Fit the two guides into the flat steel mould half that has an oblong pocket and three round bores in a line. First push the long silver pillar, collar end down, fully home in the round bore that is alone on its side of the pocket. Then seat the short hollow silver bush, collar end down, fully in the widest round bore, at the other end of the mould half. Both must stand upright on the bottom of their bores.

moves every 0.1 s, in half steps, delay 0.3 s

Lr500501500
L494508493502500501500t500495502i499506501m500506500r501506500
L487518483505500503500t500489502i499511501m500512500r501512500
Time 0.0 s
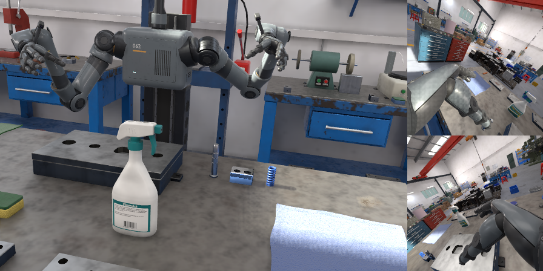C519 R380550555588539473477486404096t517487622i529606624m506607625r482607621e365603648 L554536571445546430421501562096t517513622i529394624m506393625r482393621e562582680

L477532469511500503500i499511501m500512500r501512500
L465548456516500506500t500489500i499512500m500512500r501512500
L456562446521498507500t500490500i499512500m500512500r501512500
L448568442524496505500t500490500i499511500m500512500r501512500
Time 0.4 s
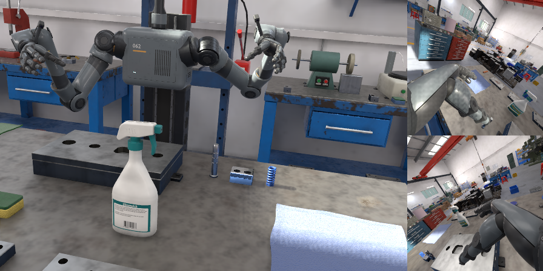C519 R380550555588539473477486404096t517487622i529606624m506607625r482607621e365603648 L552539569445547431421498562086t517505624i528403625m506402625r483402621e563582679

L442572444523494502500t500489500i499510500m500512500r501511500
L441572448523492500500t500490500i500505500m500505500r500505500
L440574451522490496500t500497500i500501500m500501500r500504500
L439574453520486490500t500492499i499507499m500504499
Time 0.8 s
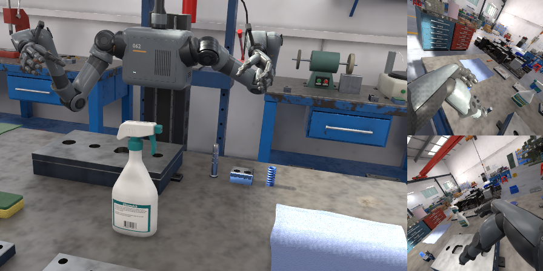C519 R380550555588539473477486404096t517487622i529606624m506607625r482607621e365603648 L540556556444557440420484558056t517491624i527419625m506419625r484419621e571573671

L442574458516480485500t500500499i500502500m500502500
L448572465511474480500t500494499i500504499m500503499
L459560472504472476500t500501500i500498500m500500501e509424391
L473546479495474476500e497430401
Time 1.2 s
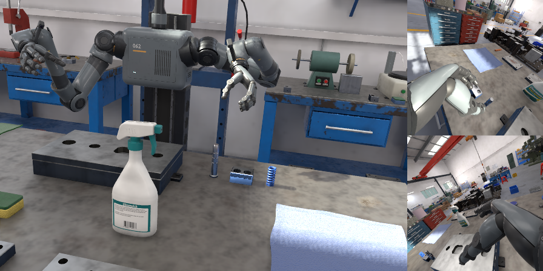C519 R380550555588539473477486404096t517487622i529606624m506607625r482607621e365603648 L527574546454569444414481547043t517483623i526425624m506423624r485423621e578560654

Re499500498 L484544480493480481500e488450416
L490554474495486489500e483500434
L491556467496494495500m500500499
L490552472
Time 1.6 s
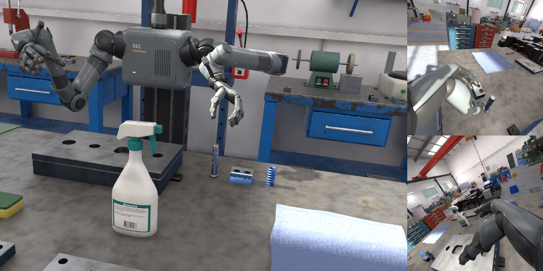C519 R380550555588539473477486404096t517487622i529606624m506607625r482607621e365603648 L522586540478574436405497530044t517483623i526423624m506423625r485423621e578546632

L491538482
L494518493
L498504499
hold
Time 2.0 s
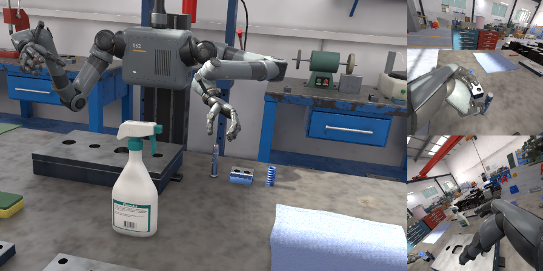C519 R380550555588539473477486404096t517487622i529606624m506607625r482607621e365603649 L521597534482573434404500527044t517484623i526423624m506423624r485423621e575554625

hold
L498512494
L497524488
L495534481
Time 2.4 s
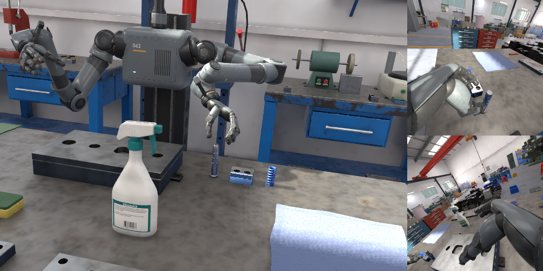C519 R380550555588539473477486404096t517487622i529606624m506607625r482607621e365603649 L521597534481573434404500527044t517484623i526423624m506423624r485423621e575554624

L493542475
L492542471
L492534471t500497500i500502500m500502500r500503500
L493526477t500495500i500505500m500504500r500505500
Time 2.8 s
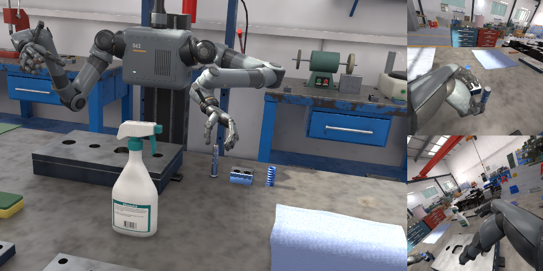C519 R380550555588539473477486404096t517487622i529606624m506607625r482607621e365603649 L519604530481573434404500527044t517484623i526423624m506423624r485423621e573560622

L496518485502500499500m500504500r500505500
L497510490t500496500i500504500m500504500r500504500
L499504496t500499500i500501500m500500501
Lt500493499i500503500m500501500
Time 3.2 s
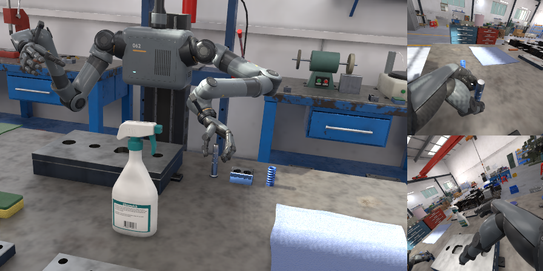C519 R380550555588539473477486404096t517487622i529606624m506607625r482607621e365603649 L518611525482574435404500527037t517480623i526427624m506426624r485427621e570566619

Lt499500500i500500501
Lt500494499i500504499m500503499
Lt500502501i500500499m500502500
Lt500500501i500502500r500502500
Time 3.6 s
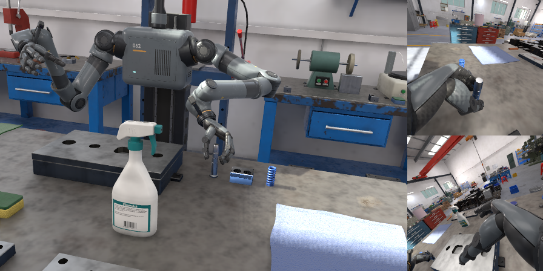C519 R380550555588539473477486404096t517487622i529606624m506607625r482607621e365603649 L518611524482574435404500527031t517476623i526429625m506428624r485429621e569566618

L500498500i500500501m500499500
L502496501t501493499i500504500m500501500r500505500e504490499
L502496501t500495500i500503500m500505500e506488498
Lt500495500i500505500m500510500r500505500
Lt499497500i500504500m500510500r500505500
Lt500496500i500505500m500505500r500505500
